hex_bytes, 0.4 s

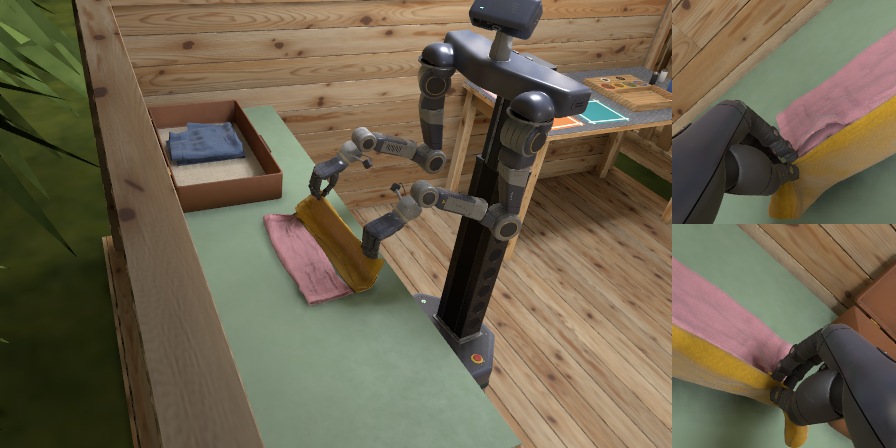R 40 1052 1654, -16 98 -7, -89 -18 -42, 2, tips 16 42 123, 22 58 126, 5 58 125, -12 52 122, -28 54 109. L 189 1050 1363, -17 98 -7, 89 18 41, 0, tips 15 -40 125, 21 -56 127, 1 -52 125, -13 -47 122, -28 -49 109. Base. Camera 1165, 5 58 82, 100 -9 0

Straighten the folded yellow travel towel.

8096CA8DD76D7FE7FEFEF80080080080080080080080080080080080080080080080093E8E48A27EA808FFF800800800800800800800800800800800800800800800800800800
